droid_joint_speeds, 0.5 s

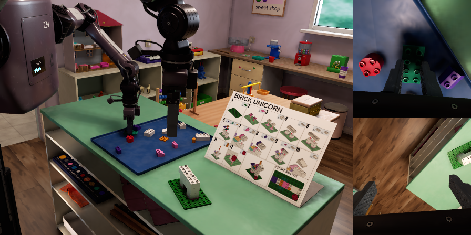R joints 132 30 -122 100 -76 34 154, 489 -152 377, 0 0 -100, 0 100 0, 110. L joints 60 94 -105 100 -44 -5 96, 269 512 31, 0 0 -100, -6 100 0, 24. Torso joints 874. Base. Camera 509 -782 644, -2 92 -38, 100 4 5

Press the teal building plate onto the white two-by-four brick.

[0.00, -0.01, 0.00, -0.01, 0.00, 0.00, 0.00, 0.00, 0.13, -0.20, 0.26, 0.27, -0.44, -0.19, 0.59, 1.00, 0.000, 0.000, 0.000, 0.000]
